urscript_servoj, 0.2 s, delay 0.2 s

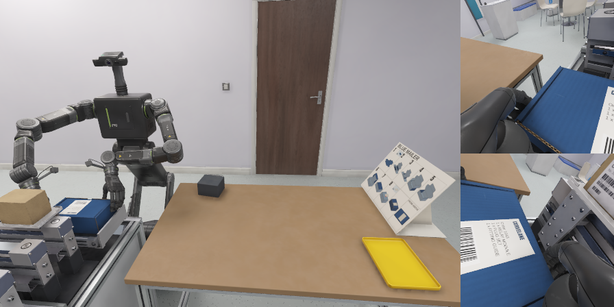R joints 86 24 -112 60 121 -33 -23, 606 -88 87, -9 10 -99, 70 71 0, 66, tips 9 3 124, 19 86 125, 4 82 125, -12 81 122, -27 82 110. L joints 57 28 -82 106 16 -98 135, 493 95 86, 34 -25 -91, -60 -80 0, 66, tips 14 -11 124, 18 -96 124, 3 -88 125, -13 -83 122, -27 -85 109. Torso joints 347. Base. Camera 1428 762 727, -92 -9 -37, -9 100 -3
servoj([1.4957, 0.4109, -1.9573, 1.0427, 2.1163, -0.5737, -0.3974]) # right
rq_move(80) # right
set_thumb([0.009, 0.003, 0.124]) # right
set_index([0.019, 0.086, 0.125]) # right
set_middle([0.004, 0.082, 0.125]) # right
set_ring([-0.012, 0.081, 0.122]) # right
set_little([-0.027, 0.082, 0.110]) # right
servoj([0.9953, 0.4825, -1.4314, 1.8566, 0.2786, -1.7054, 2.3588]) # left
rq_move(80) # left
set_thumb([0.014, -0.011, 0.124]) # left
set_index([0.018, -0.096, 0.124]) # left
set_middle([0.003, -0.088, 0.125]) # left
set_ring([-0.013, -0.083, 0.122]) # left
set_little([-0.027, -0.085, 0.109]) # left
set_torso([0.347])
set_base([0.000, 0.000, 0.0000])

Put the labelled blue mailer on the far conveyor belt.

servoj([1.4912, 0.4034, -1.9577, 1.0400, 2.1191, -0.5696, -0.3903]) # right
rq_move(81) # right
set_thumb([0.009, 0.002, 0.124]) # right
set_index([0.019, 0.087, 0.125]) # right
set_ring([-0.012, 0.080, 0.122]) # right
servoj([1.1528, 0.4944, -1.6285, 1.8638, 0.3903, -1.6340, 2.4984]) # left
rq_move(78) # left
set_thumb([0.014, -0.010, 0.124]) # left
set_index([0.018, -0.097, 0.124]) # left
set_middle([0.003, -0.089, 0.125]) # left
set_base([0.000, 0.000, 0.0001])
